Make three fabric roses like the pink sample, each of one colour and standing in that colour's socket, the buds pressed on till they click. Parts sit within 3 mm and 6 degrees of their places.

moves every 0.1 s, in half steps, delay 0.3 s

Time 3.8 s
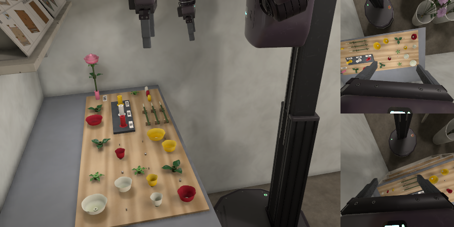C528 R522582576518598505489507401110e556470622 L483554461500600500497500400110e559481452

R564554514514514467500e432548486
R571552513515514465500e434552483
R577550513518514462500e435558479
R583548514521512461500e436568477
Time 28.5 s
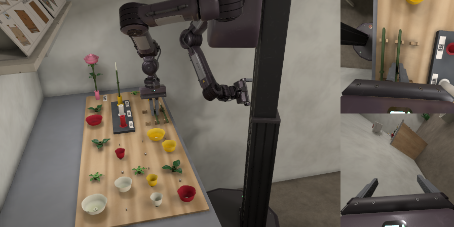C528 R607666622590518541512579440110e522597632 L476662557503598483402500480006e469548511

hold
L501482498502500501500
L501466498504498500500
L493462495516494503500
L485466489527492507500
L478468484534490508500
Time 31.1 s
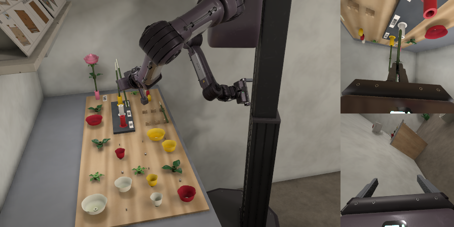C528 R607666621590518541512579440110e522597632 L441624558447539575418500442006e493553446

L492508508515494511500
L498508504508496508500
hold
hold
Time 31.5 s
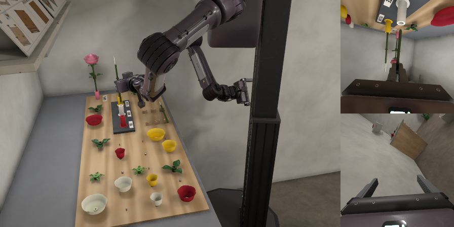C528 R607666621590518541512579440110e522597632 L437623562438519576422500437006e490562452

hold
hold
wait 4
L504506502
L504516502
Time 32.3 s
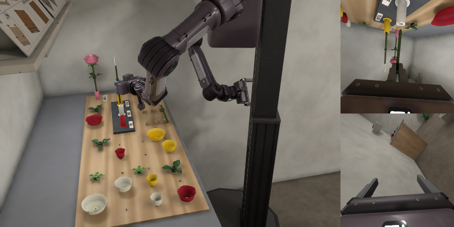C528 R607666621590518541512579440110e522597631 L437623562437517576423500436006e490563453

L502528501
L502534501
L502538501
L502538501
L502532501
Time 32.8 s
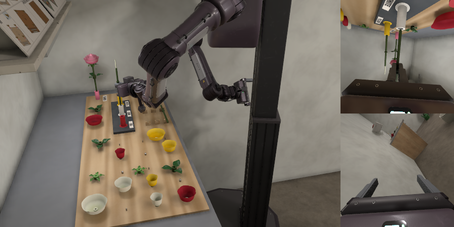C528 R607666621590518541512579440110e522597631 L437629562437517576423500437006e490567455

L502524501e496512516
L502512501
L502502501
hold
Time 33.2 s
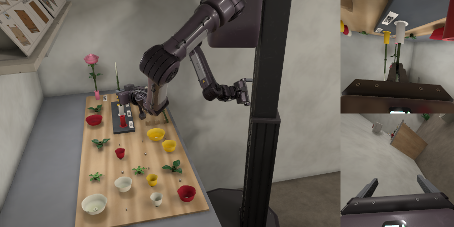C528 R607666621590518541512579440110e522597631 L437636562437517576423500436006e490571458

hold
L503498499500500500518
hold
L502498501
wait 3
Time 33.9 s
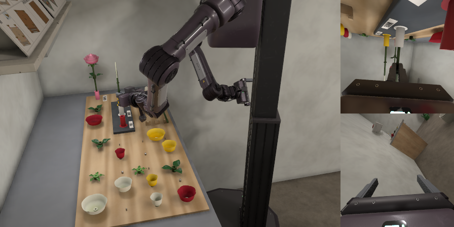C528 R607666621590518541512579440110e522597632 L437637562437517576423500436006e490571458

L509496493
L520494478
L529496469495502496506
L533500468485506489500
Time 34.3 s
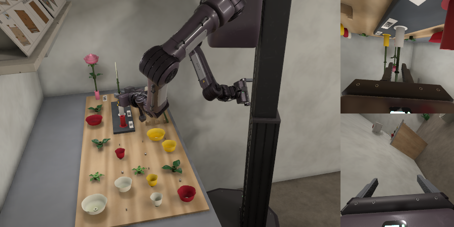C528 R607666621590518541512579440110e522597631 L438637561437517576423500436024e490571458

L533506473478508484500
L532516481474510480500
L531526489472512479500
L530532495471512481500
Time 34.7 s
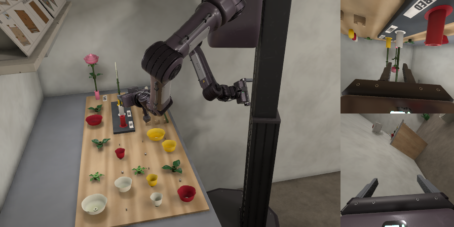C528 R608666621590518541512579440110e522597631 L445638554443532576420500440030e493564450

L529536499469510480500
L529540504469510480500e485488509
L531538509469512480500e480492517
L533534510468512482500
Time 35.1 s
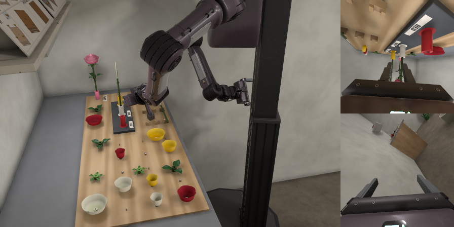C528 R607666621590518541512579440110e522597631 L451645553456556570415500447030e492557448

L535524510468512484500
L537518509468510484500
L541510511468510484500
L543506512468512484500
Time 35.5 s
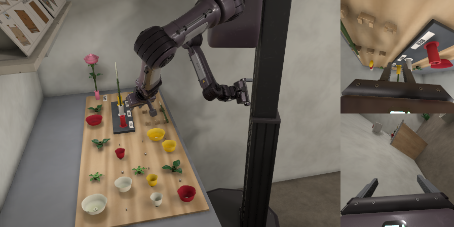C528 R607666621590518541512579440110e522597632 L457652555469574560411500454030e487555452

L543502512467512486500
L544496510467510486500e457484571
L545492511467510486500
L545490511466512488500
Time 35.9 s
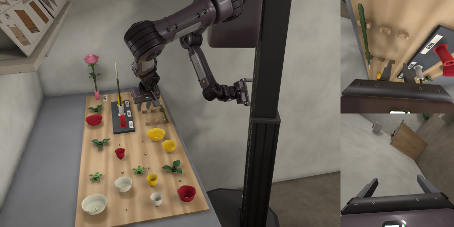C528 R607666621590518541512579440110e522597632 L467653558484590539407500462030e479553462

L545490511465512490500
L545488511465510490500
L544488510465510490500
L543492507465510490500e486482609
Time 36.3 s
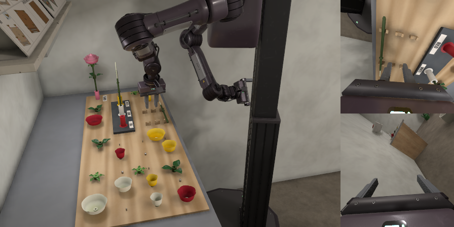C528 R607666621590518541512579440110e522597632 L476651560494599516405499470030e471550480

L537498505465510490500e494484606
L530504500466510492500e503492595
L522504499476508494500e506494568
Le504496532
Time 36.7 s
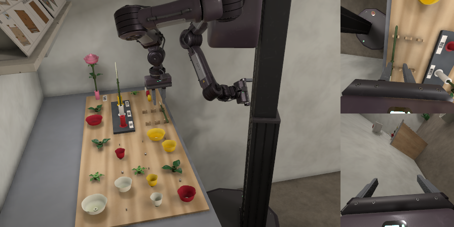C528 R608666622590518541512579440110e522597632 L483650561501600494403500477030e468547502

hold
hold
hold
hold
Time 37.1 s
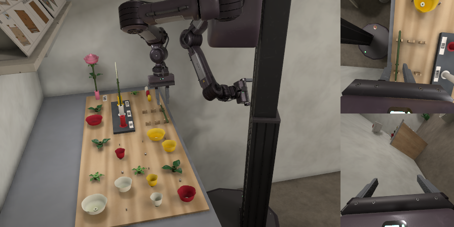C528 R608667622590518541512579440110e522597632 L486651561504598483402500480030e468547511

L503500499
hold
L502500496
hold
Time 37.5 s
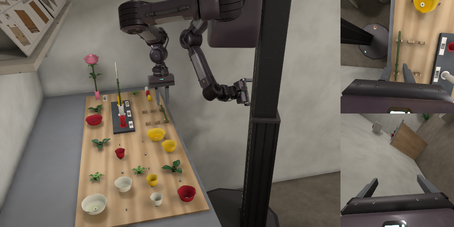C528 R608666622590518541512579440110e522597632 L486651561504599483402500480030e468547511

hold
L502516494
L504532491
L502536490
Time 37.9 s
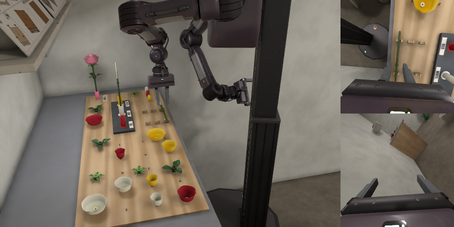C528 R608666622590518541512579440110e522597632 L486651561504599483402500480030e468547511

L501532492
L503530493
L503526493
L503514497
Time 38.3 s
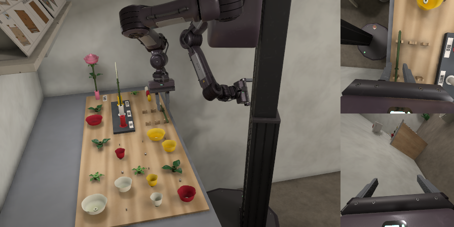C528 R607666622590518541512579440110e522597632 L486658559504598483402500480030e469551511

L501502498
hold
L501498498499500502470
hold
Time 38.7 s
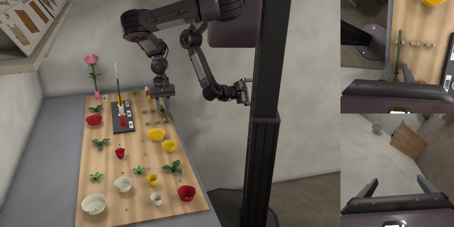C528 R608666622590518541512579440110e522597632 L486662559504599483402500480030e470553511

L503500499500500500500
hold
hold
L501498498
hold
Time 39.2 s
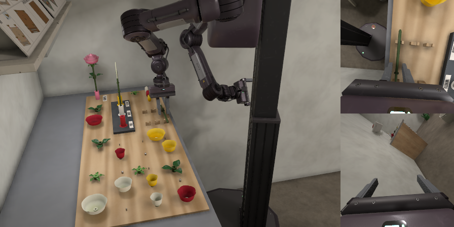C528 R608667622590518541512579440110e522597632 L486662559503598483402500480007e470553511

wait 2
L503482499
L501468498502500501500
L487464499514498502500
L475466498528496505500e487466423
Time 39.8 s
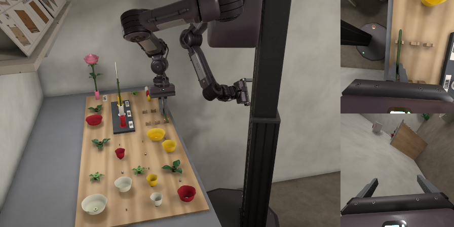C528 R607667622590518541512579440110e522597632 L486662559503598483402500480006e469553511

L463464495534494508500
L457466495535494509500
L454468496535494509500
L452468495535494509500
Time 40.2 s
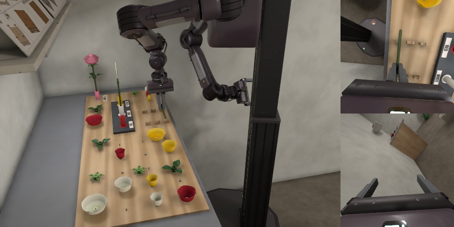C528 R608667622590518541512579440110e522597632 L481653559500600500403500477006e467546497

L451466497535494509500
L451466497535492509500
L452468495535492510500
L453470493535494510500e540496421
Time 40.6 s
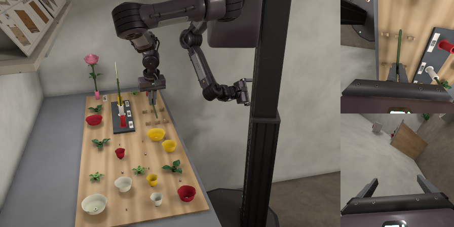C528 R607666621590518541512579440110e522597632 L470646558492596526404500473006e472543474

L454468491537494511500
L454466491536494513500
L457466488534494512500
L459466485534494512500
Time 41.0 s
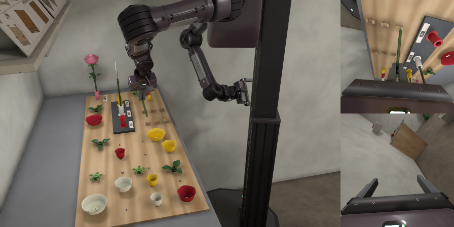C528 R607666621590518541512579440110e522597632 L460640556484587547405500468006e481543456

L462466482534494512500
L466466479536494513500
L472466473533492514500
L477468468533492514500
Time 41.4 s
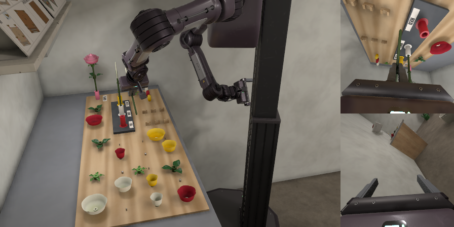C528 R607666621590518541512579440110e522597632 L449632553473568568407500463006e491545445

L485468463533494514500
L492472457532494516500
L496478457532494516500
L498484460532494516500
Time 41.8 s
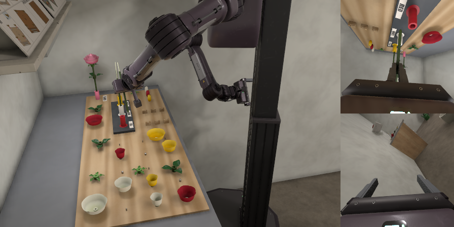C528 R607666621590518541512579440110e522597632 L444625545463545581409500459006e501547438

L498498473526494511500e497522507
L501512487518496508500
L503512499
hold
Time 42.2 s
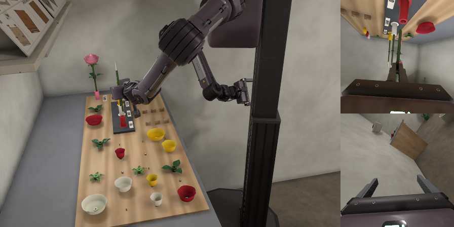C528 R608666621590518541512579440110e522597632 L443621537456524587411500455006e506550436

hold
L504498502
hold
hold
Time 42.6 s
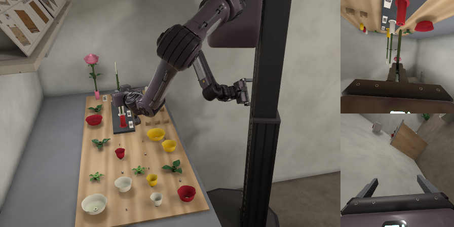C528 R607666621590518541512579440110e522597632 L442623536455518587411500454006e504552437

L501498503
L502498505
hold
hold
hold
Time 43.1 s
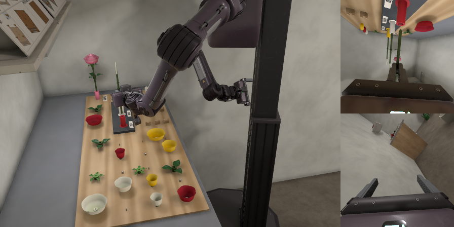C528 R607666621590518541512579440110e522597631 L442623536455518587411500454006e504552437

L502508501
L503518499
L504526502
L504534502
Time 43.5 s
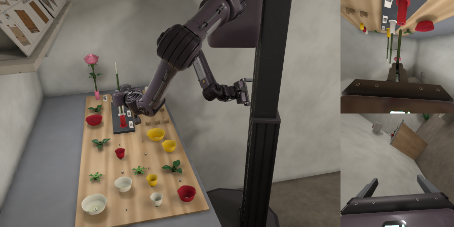C528 R607666621590518541512579440110e522597631 L442624536455518587411500454006e504553437

L502538501
L502540501
L502532501
L504524502
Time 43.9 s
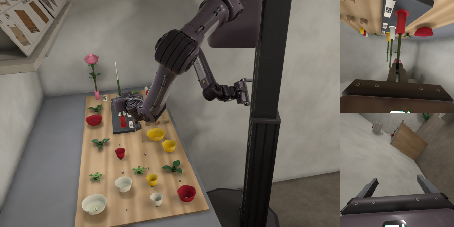C528 R607666621590518541512579440110e522597631 L443631536455518587411500454006e502557440

L504512502
L504504502
hold
hold
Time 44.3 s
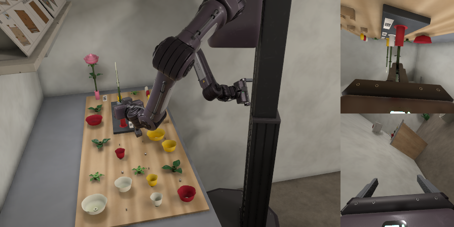C528 R607666621590518541512579440110e522597632 L443637536455518587411500454006e501561442

L502498501500500500518
hold
hold
hold
L503498499
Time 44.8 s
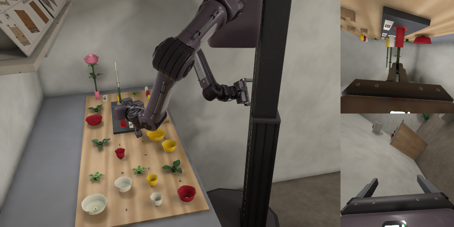C528 R607666621590518541512579440110e522597631 L443637536455517587411500454020e501561443

L510496487
L517492475500500500518
L521486472
L519478476
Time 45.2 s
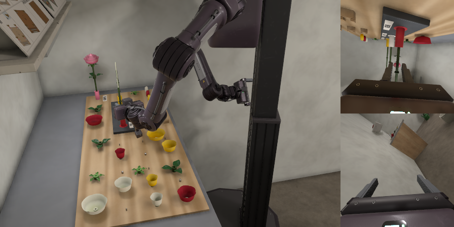C528 R607666621590518541512579440110e522597631 L444637534454518587411500454031e501561442

L518456488e516466478
L517434501
L518416510
L520408515
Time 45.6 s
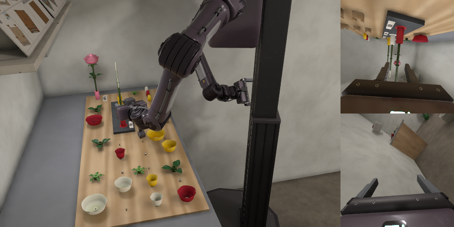C528 R608666621590518541512579440110e522597631 L447632530454518587411500454042e506555437

L522406520
L523408523
L528412527
L529420528
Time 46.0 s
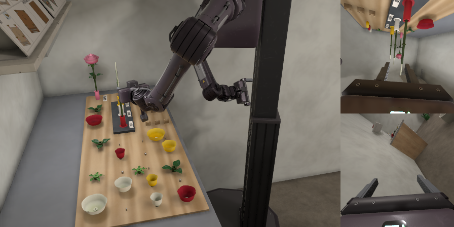C528 R607666621590518541512579440110e522597632 L451613532454518587411500453042e516545430

L526438526
L520458519
L511478511
hold
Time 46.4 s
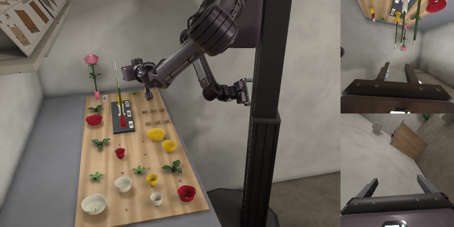C528 R608666621590518541512579440110e522597632 L456596538454518587411500454042e525540427

hold
R502502501
R502512501e500510500 L504510502e497512501
R504526502e500526500 L504526502e497528501
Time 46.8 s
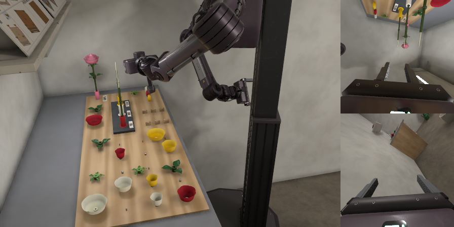C528 R607666621590518541512579440110e522597632 L457593539454518587411500454042e526539426

R504540502e500538500 L503538503e496540500
R502546501e502542496 L503544503e495544502
R502544501e501542498 L502542501e496542500
R502534501e496538505 L502532501e503538499
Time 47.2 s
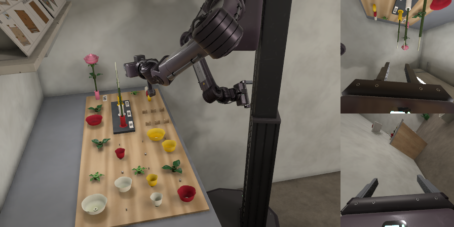C528 R608673621590518541512579440110e522602631 L457600539455518587411500454042e526544427

R502518501e495522507 L502514501e503524499
hold
L504498502
hold
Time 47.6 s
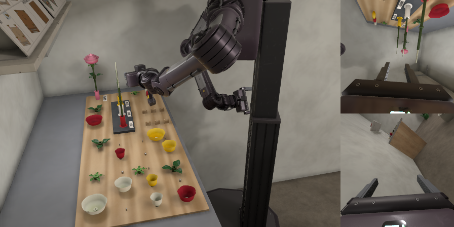C528 R607679621590518541512579440110e522610632 L457606539455517587411500454042e526552426

hold
L493502491489496495500
L482506475479490489500
L476516459474486485500
L473526451472484484500
